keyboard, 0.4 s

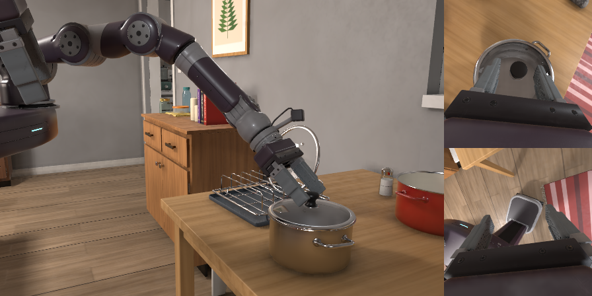R -270 10 547, 18 92 34, 33 27 -90, 94. L 173 230 703, 58 67 -47, -63 0 -77, 61. Base. Camera 361, 0 19 98, 100 0 0

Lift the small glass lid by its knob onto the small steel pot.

L> a22 r58 w17
